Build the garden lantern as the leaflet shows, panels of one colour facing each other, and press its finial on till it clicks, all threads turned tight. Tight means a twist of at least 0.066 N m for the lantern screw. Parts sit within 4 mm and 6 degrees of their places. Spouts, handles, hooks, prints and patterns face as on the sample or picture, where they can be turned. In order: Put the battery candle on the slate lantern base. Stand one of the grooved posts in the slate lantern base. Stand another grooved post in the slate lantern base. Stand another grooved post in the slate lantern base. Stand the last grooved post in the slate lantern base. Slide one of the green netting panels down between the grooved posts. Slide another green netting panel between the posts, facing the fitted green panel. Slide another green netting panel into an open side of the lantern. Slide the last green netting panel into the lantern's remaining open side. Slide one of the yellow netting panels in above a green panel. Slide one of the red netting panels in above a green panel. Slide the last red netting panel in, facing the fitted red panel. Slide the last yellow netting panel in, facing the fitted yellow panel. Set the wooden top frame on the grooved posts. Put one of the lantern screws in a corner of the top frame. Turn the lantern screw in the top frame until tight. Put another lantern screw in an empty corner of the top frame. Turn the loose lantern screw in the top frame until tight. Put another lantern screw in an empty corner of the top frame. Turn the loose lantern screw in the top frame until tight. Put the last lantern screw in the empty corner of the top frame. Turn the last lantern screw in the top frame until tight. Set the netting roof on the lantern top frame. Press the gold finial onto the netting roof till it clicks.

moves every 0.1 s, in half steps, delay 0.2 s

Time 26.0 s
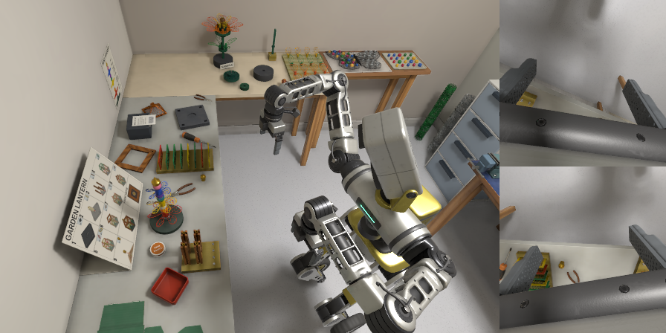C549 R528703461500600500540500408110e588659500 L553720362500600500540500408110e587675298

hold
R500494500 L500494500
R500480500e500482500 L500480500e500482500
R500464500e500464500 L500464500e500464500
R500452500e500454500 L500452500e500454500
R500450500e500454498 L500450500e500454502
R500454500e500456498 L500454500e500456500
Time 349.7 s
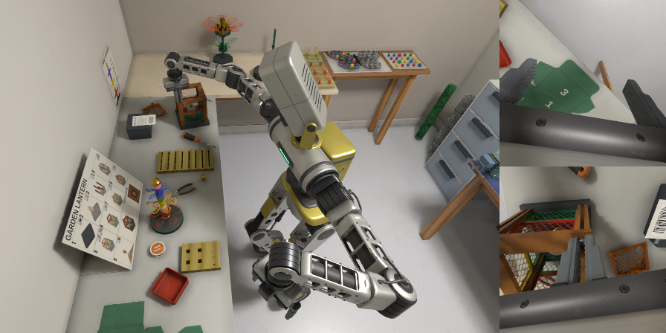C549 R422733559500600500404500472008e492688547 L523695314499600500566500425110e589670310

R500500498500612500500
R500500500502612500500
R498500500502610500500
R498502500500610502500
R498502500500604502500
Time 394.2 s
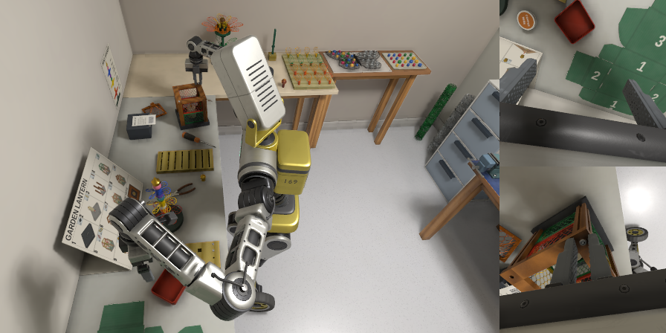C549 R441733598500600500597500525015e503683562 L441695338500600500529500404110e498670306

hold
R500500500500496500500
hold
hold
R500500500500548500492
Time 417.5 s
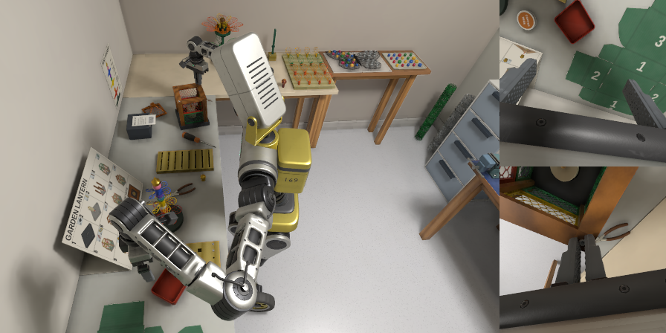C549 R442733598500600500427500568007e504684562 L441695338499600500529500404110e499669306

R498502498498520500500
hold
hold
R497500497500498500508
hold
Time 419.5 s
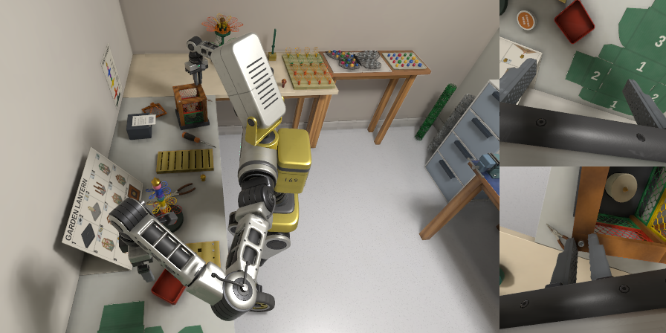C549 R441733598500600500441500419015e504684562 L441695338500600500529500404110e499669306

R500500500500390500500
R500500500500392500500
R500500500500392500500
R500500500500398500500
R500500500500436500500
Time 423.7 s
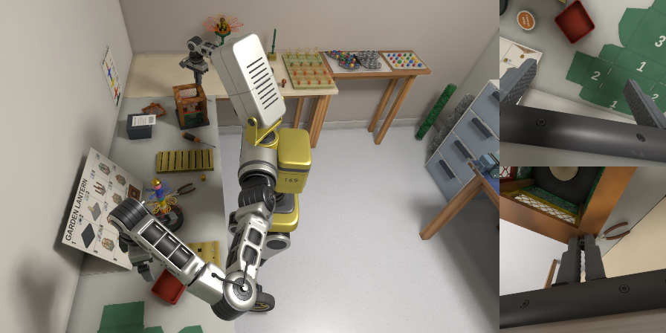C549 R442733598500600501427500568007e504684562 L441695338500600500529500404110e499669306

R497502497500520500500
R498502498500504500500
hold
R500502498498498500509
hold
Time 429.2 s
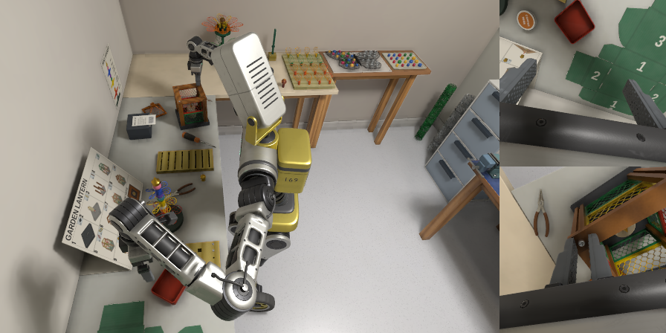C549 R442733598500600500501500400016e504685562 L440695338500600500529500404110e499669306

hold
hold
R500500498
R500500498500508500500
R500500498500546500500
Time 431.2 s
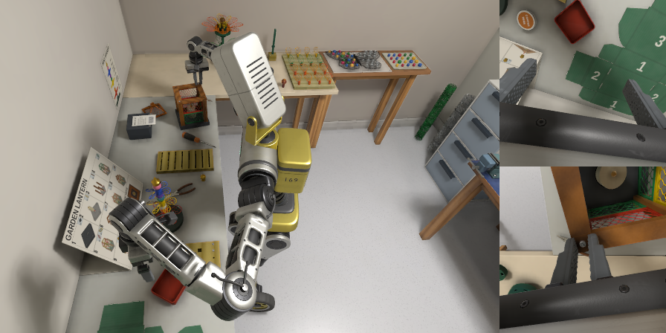C549 R442733598500600500406500465019e504685562 L440695338500600500529500404110e499669306

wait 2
R500478498
R499458488500496500500
R495452458500486500500
R494460428500476500500
R491476408500470500500
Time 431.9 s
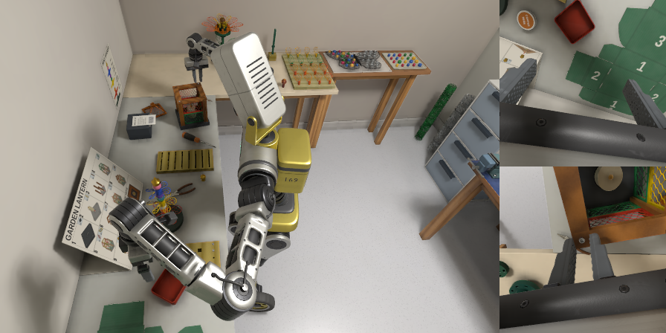C549 R441726594500600500408500460019e505684562 L440695338500600500529500404110e499669306

R491496397500466500500
R490510394500464500500
R489516392500464498500
R490520394498464498500
R488526394498464500500
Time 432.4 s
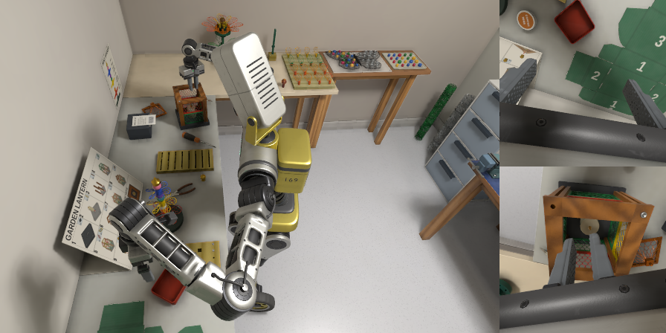C549 R439724567500600501425501434019e510683563 L441695338500600500529500404110e499669306

R488528396498466500500
R490528396498466500500e475506498
R488530396498466500500e466508494
R489530398500466500500e461510492
R491532399500466498500
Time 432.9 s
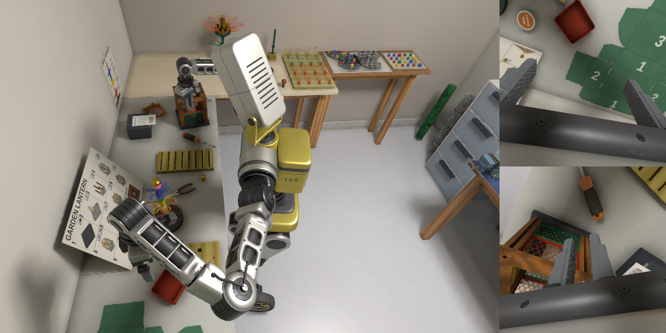C549 R436733536499600500453500412019e504685562 L441695338500600500529500404110e499669306

R491532399500466498500
R489534398500466500500
R489532398498466500500
R489532398498466500500
R491532399500466500500
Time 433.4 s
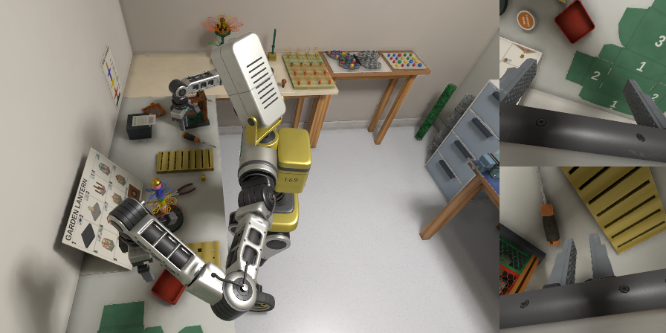C549 R433740511500600500480500402019e489691557 L440695338500600500529500404110e499669306

R489532400500468500500
R489532398500468500500e433522452
R489532398498466500500
R489532400498466500500
R492532401500466500500
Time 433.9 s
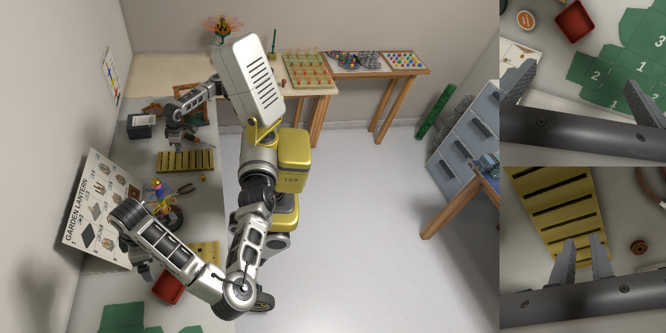C549 R431750480500600500515500401019e470698543 L440695338500600500529500404110e499669306

R491530406500468500500
R493524424500476500500
R496518446498482500500
R498508472498490502500
hold
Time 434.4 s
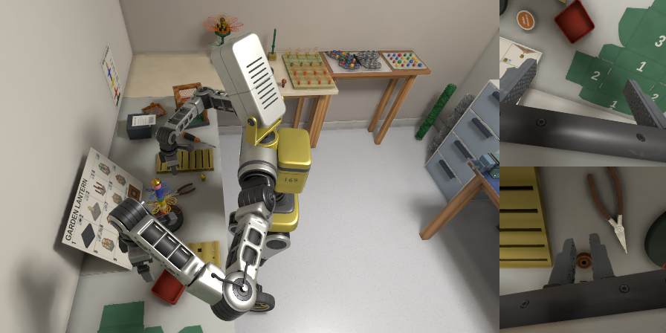C549 R429756461500600500537500407019e458704527 L440695338500600500529500404110e499669306

R500500500500500500500
hold
B499500500
B492500498
B479500496
B463500493
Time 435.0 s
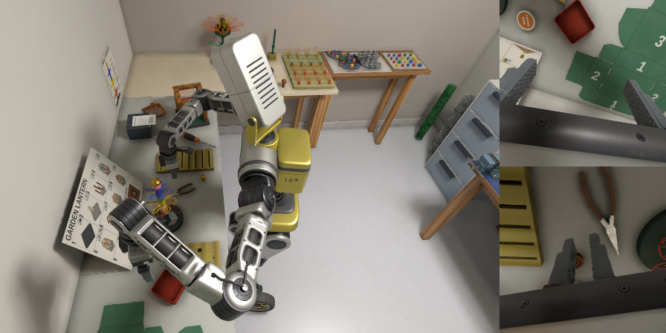C549 R431757460500600500538500408019e459704526 L442695338500600500529500404110e500669306

B451500491
B444501490
B443501490
B445501490
R498500500 B452500491
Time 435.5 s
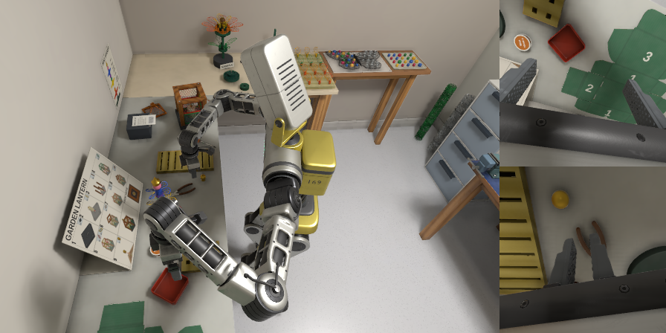C549 R460757461500600500535500406019e488704526 L467695339500600500525500403110e521669305

R498500500 B464500493
B479500496
B493500501
B500500512
B502500529
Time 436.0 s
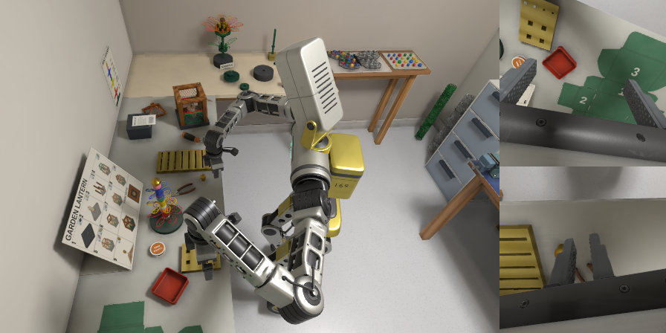C549 R474757462500600500533500406019e507704526 L479695339499600500524500403110e536669305

L502500498 B501500546
R501498496 L503500497 B500500558
L502500498 B499500564
B499500563
B499500555
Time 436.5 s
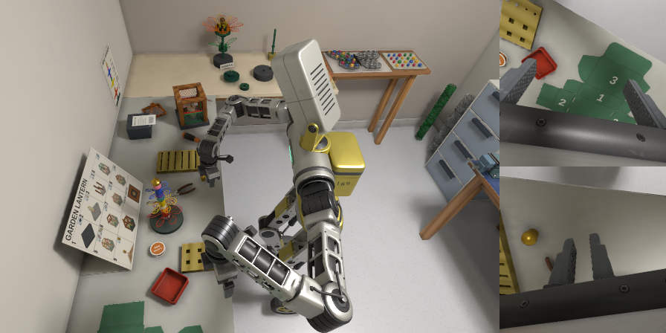C549 R469757444500600500549500413019e490704513 L496695324500600500540500408110e557669300

B500500542
B500500525
R498502502 L498500502
L497500503
L498500502
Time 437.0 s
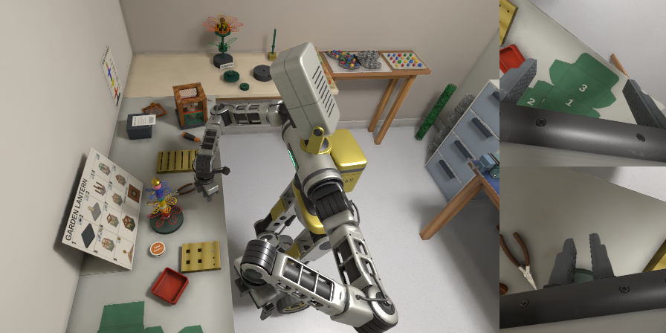C549 R468757430500600500560500420019e480704501 L511695315499600500552501415110e575669299

hold
hold
hold
R504500483500494500500
R508502461500486500500
R511502440500480500500
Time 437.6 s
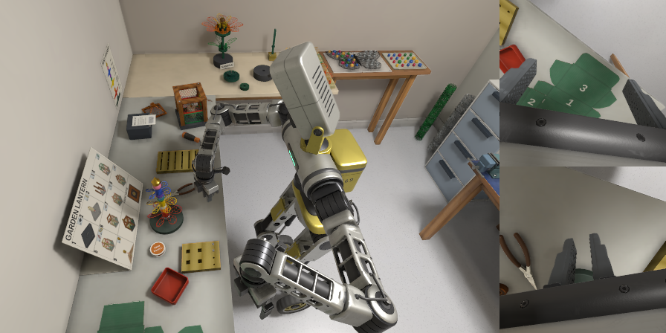C549 R469757429500600500561500421019e480704501 L510695316500600500552500415110e574669299

R516502425500474500500
R517502414500470500500
R518502408500468500500
R520504407498468500500
R520510409498468500500
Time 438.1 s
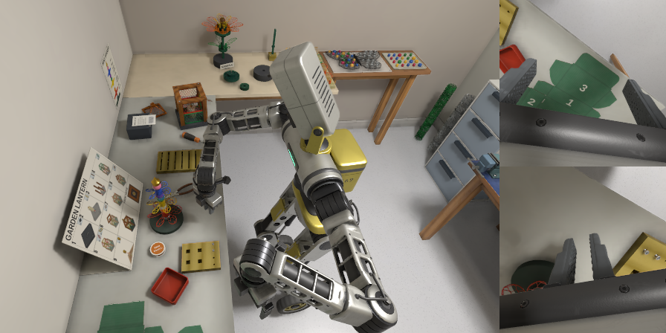C549 R472757411500600500577500436019e477705481 L510695316500600500552500415110e574669299

R517518414500470500500
R513524423500474500500
R510530446498482500500e515504447
R506532472498490500500e510506473
R502520489
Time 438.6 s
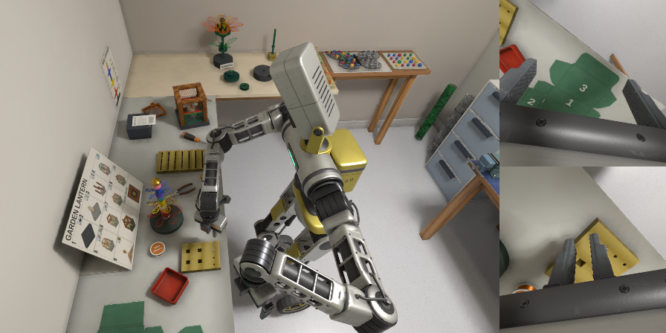C549 R477762389500600500591500459019e481706460 L510695315500600500552500415110e574669299

hold
R500502500
hold
hold
hold
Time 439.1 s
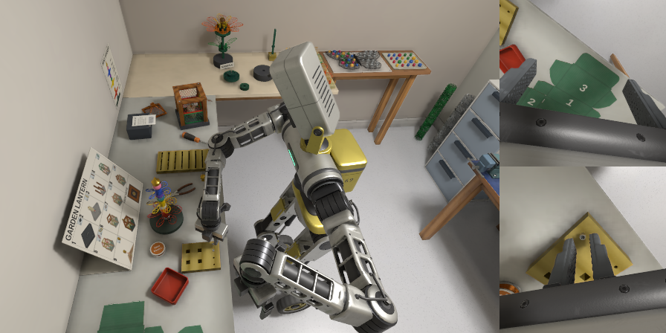C549 R478766386500600500592500462019e482707459 L510695316499600500552500415110e575669299

R500508500
R500518500
R500524500
R500522500
R500514500
hold
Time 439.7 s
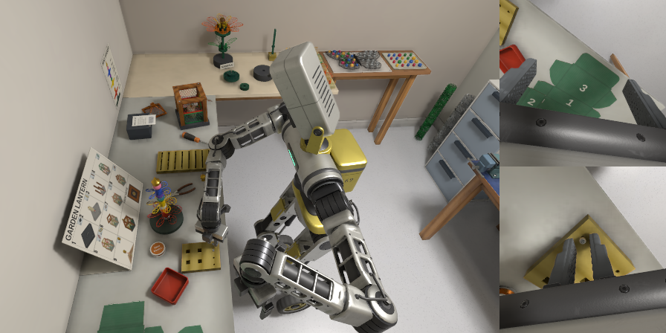C549 R477770386500600500592500461019e483709458 L510695316500600500552500415110e575669299

hold
hold
R500500500500500500488
hold
hold
hold
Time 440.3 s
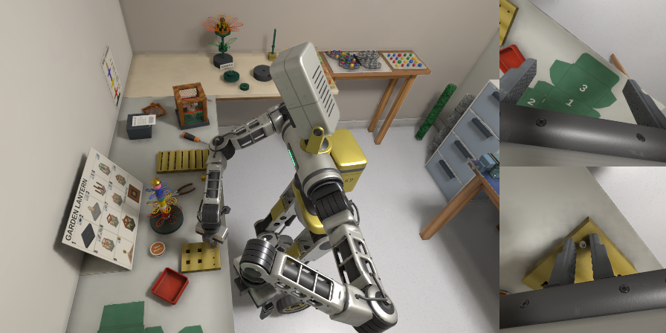C549 R477771386500600500592500462007e483709458 L510695316499600500552500415110e575669299

hold
R500500500500500500497
R500500500500500500504
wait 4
R500480500
R499462504500498500500
R496454528500494500500
R492456555500492500500
R488458581500488500500
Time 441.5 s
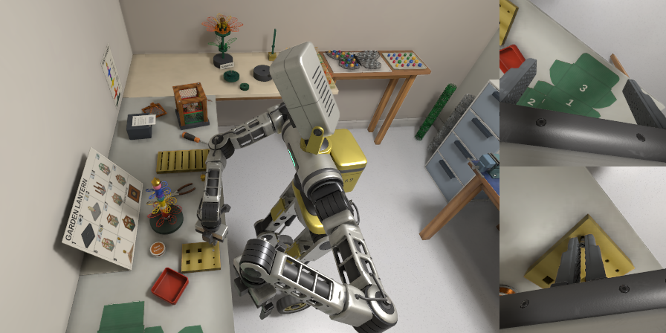C549 R477765387500600500593500463007e481707461 L510695315499600500552500415110e575669299

R485460596500486500500e478476593
R486464602502484500500
R487468604502484500500
R485470604502484500500
R485472606502484498500
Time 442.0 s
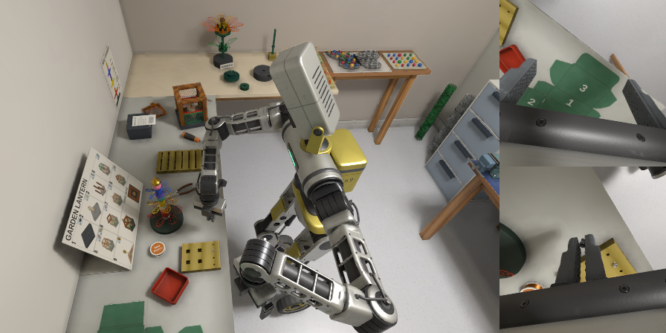C549 R474755411499600500597500475007e476701486 L510695316500600500552500415110e575669299

R485474606502484498500
R485474604500484500500
R485472604500484500500
R485474606502484500500e539468591
R485476606502484500500
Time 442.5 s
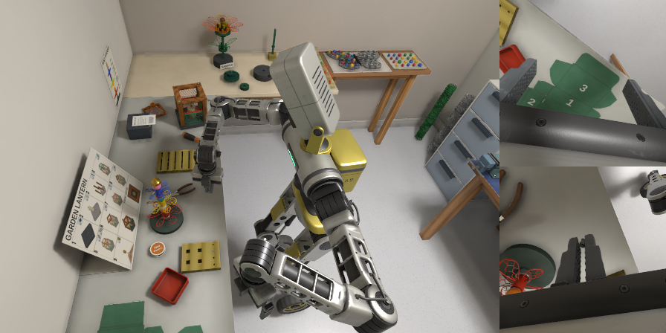C549 R469746442500600499600500491007e482696514 L510695316499600500552500415110e575669299

R485476604500484500500
R485474604500484500500
R485476606502484500500
R485476604502484500500
R485476604500482500500
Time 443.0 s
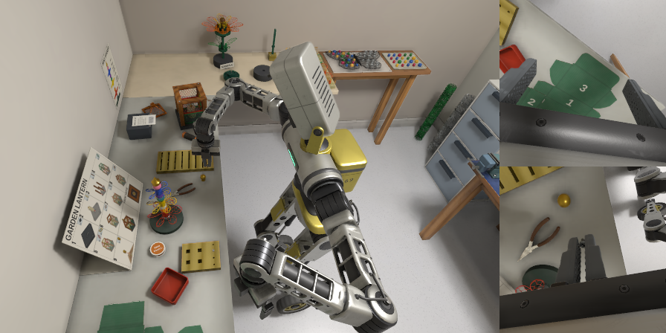C549 R466740468500600500600500505007e497689536 L510695316499600500552500415110e575669299

R485476606500482500500
R485478606502484500500
R485478606502484500500
R485480606500484500500
R485480606500484500500
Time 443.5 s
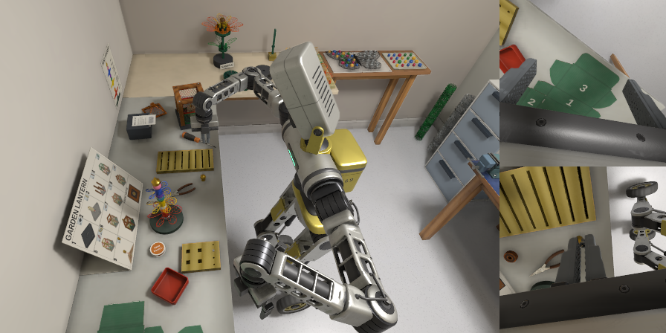C549 R461734497500600500598500520007e514685548 L510695316499600500552500415110e575669299

R485480606500482502500
R485480606502482502500
R485482606502484500500
R483484606500484500500
R483484606500482500500
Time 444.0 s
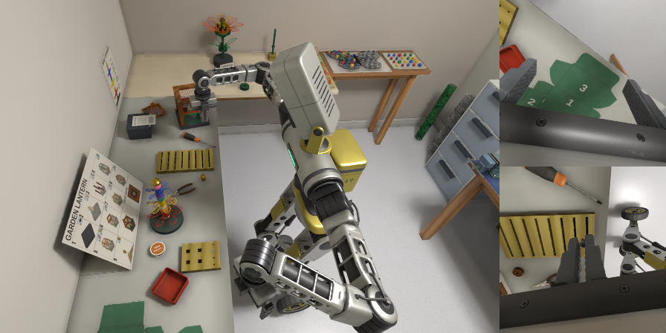C549 R457728526500600500594500535007e524682552 L510695316499600500552500415110e575669299

R485486606502482502500
R485490606502482502500
R485496606502484500500
R485504598500484500500
R486516575500488502500
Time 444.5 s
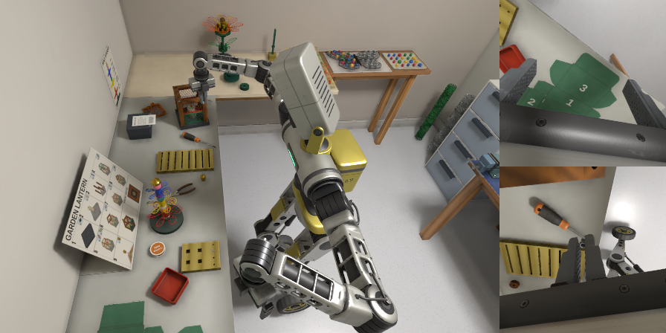C549 R453724555500600500587500549007e523682552 L510695316499600500552500415110e575669299

R491522549502492502500
R495518522
hold
hold
hold
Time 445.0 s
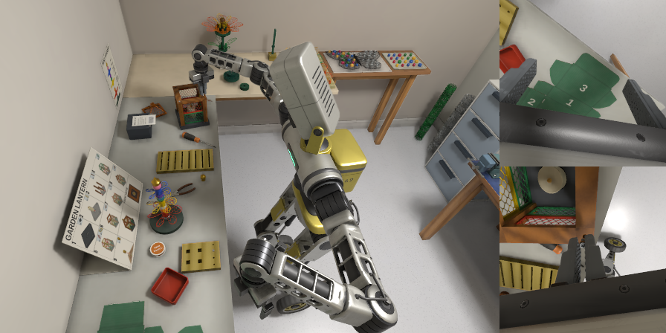C549 R451728570500600500583500556007e520683550 L510695316499600500552500415110e575669299

R500500500
R502502500500498500500
R504506499
R504508499
R504508499
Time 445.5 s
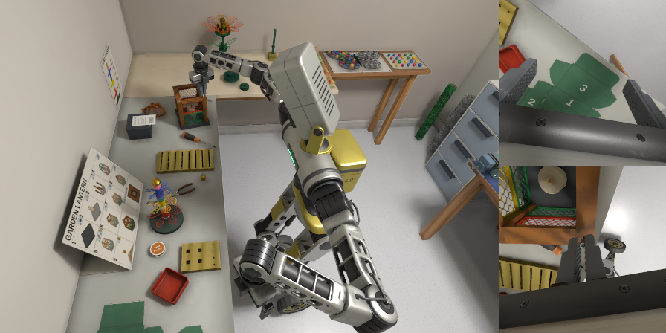C549 R451729569500600500582500557007e520683551 L510695316500600500552500415110e574669299

R502508500
R500510500
R500510500
R500510498
R500510500
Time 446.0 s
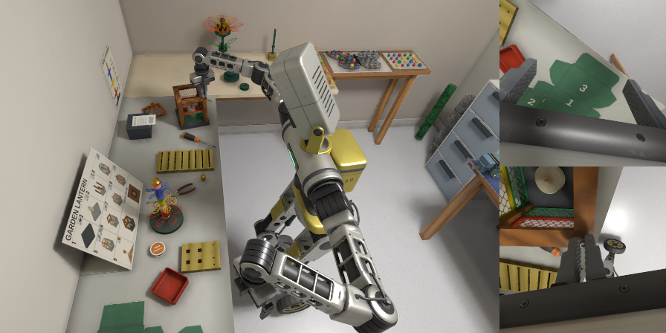C549 R452731569500600500583500556007e521684551 L510695316500600500552500415110e574669299

R500508500
R500506500
hold
hold
R500504500500542500500
R500502500500586500500
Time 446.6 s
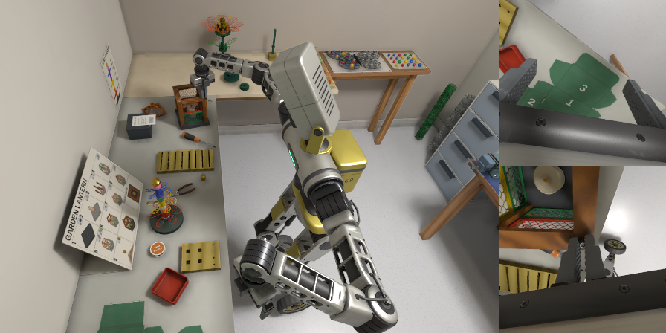C549 R452733569500600500583500556007e521684551 L510695315499600500552500415110e574669299

R500502500498604500500
R498502500498606500500
R498502500500606500500
R500502498500604500500
R500502498500604500500
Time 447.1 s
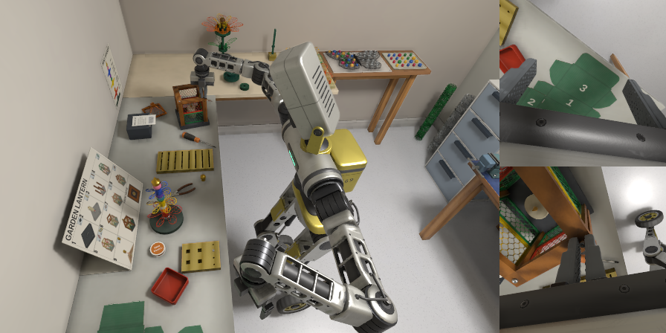C549 R452733569500600500598500480007e521684551 L510695316499600500552500415110e574669299

R498502498498604500500
R498502500500604500500
R498502500500606500500
R498502500500606500500
R498502500500604500500
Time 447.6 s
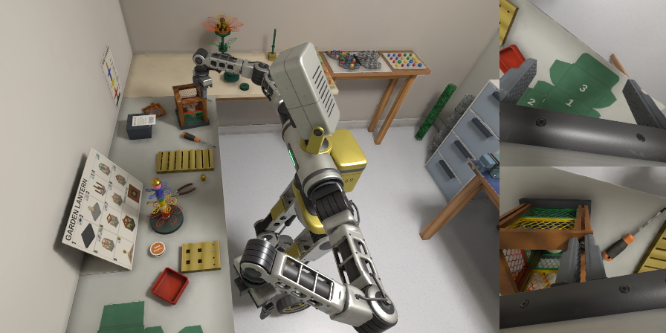C549 R452733569500600500539500408007e521684551 L510695315499600500552500415110e574669299

R498502500500604502500
R498502500500606502500
R498502500500606500500
R500500500500604500500
R500500500500604500500
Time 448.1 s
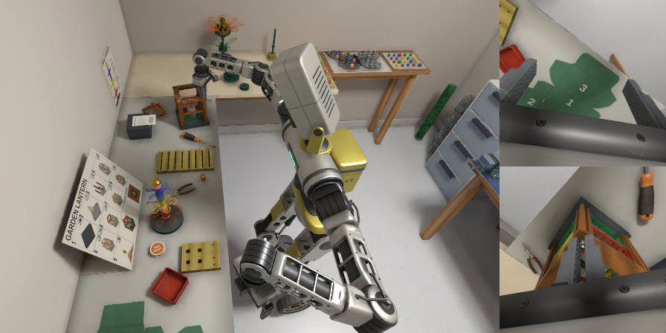C549 R452733569500600500444500417007e521685551 L510695315499600500552500415110e574669299

R500500500500606500500
R500500500500606500500e500494502
R500500500500604502500
R500500502500604502500
R500500502500606500500
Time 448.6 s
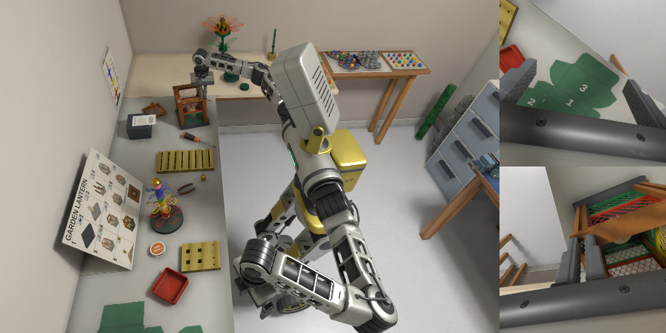C549 R452733569500600500400500509007e521684551 L510695316499600500552500414110e575669299

R500500500500606500500
R500500500500604500500
R500500500500604500500
R500500500500598500500
R500500500500562500500
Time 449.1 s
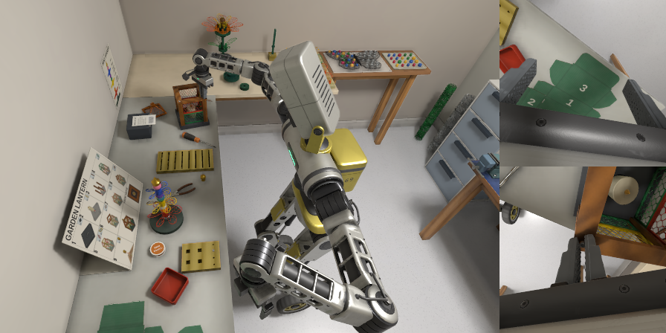C549 R452733569500600500452500588007e521684551 L510695316500600500552500415110e575669299

R500500500500522500500
R500500500500504500500
hold
hold
R500500500500454500510
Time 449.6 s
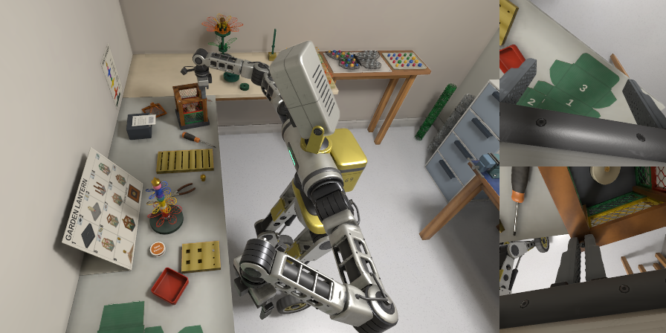C549 R452733569500600500478500598007e521684551 L510695316499600500552500415110e575669299

R500500500500408500508
R500500500500390500500
R500500500500388500500
R500500500500388500500
R500500500500388500500
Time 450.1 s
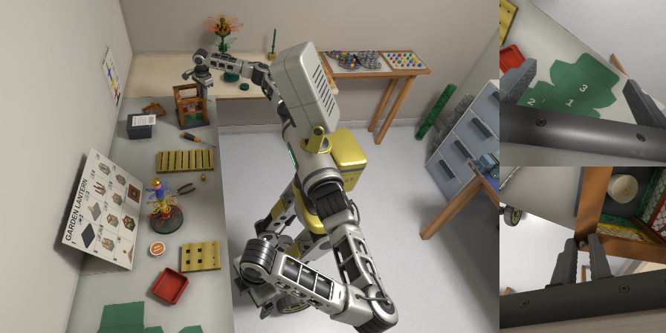C549 R452733569500600500418500557015e521685551 L510695316499600500552500415110e575669299

R500500500500388500500
R500500500500388500500
R500500500500388500500
R500500500500388500500
R500500500500390500500
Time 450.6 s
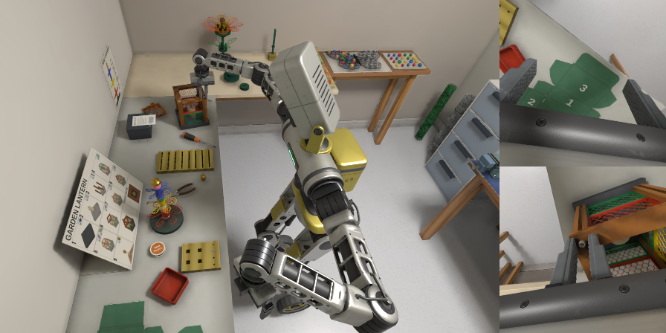C549 R452733569500600500410500457015e521685551 L510695316500600500552500415110e575669299

R500500500500390500500
R500500500500388500500
R500500500500388500500
R500500500500388500500
R500500500502388500500
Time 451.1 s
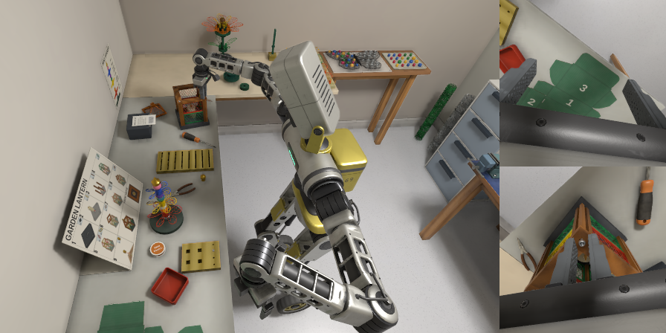C549 R452733569500600500501500400015e521685551 L510695316499600500552500415110e575669299

R500500500502388500500
R500500500500388500500
R500502500500390500500
R500502500500390500500e503494503
R500500500500388500500
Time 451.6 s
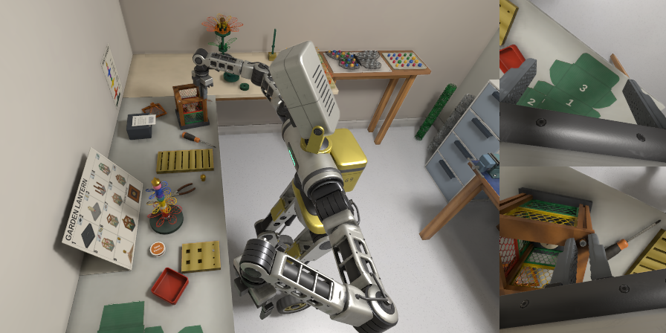C549 R452733569500600500587500450015e521685551 L510695316499600500552500415110e575669299

R500498502500388500500
R500500500500388500500
R500500500500388500500
R500500500500388500500
R500500500500396500500
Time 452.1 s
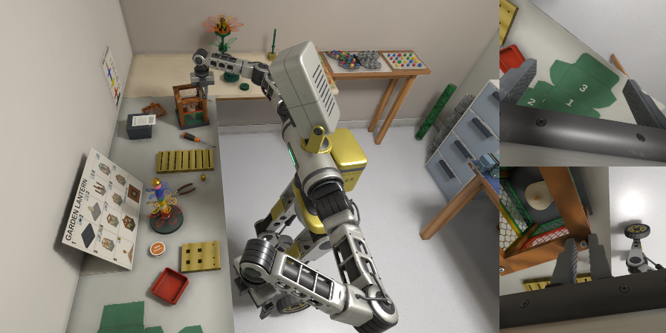C549 R452733569500600500591500541015e521685551 L510695316500600500552500415110e575669299

R500500500500436500500
R500500500500476500500
hold
hold
R500500500500548500492
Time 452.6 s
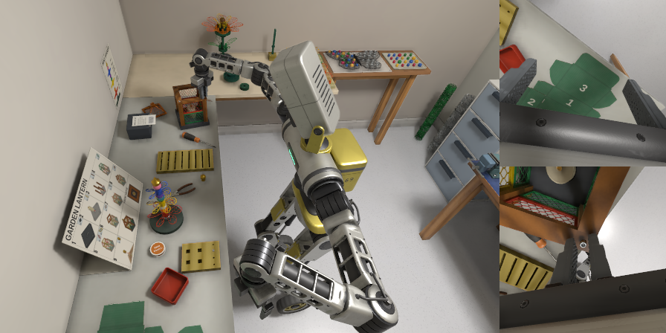C549 R452733569500600500560500580015e521685551 L510695316500600500552500415110e575669299

R500500500500594500500
R500500500500610500500
R500500500500610500500
R500500500500612500500
R500500500500612500497
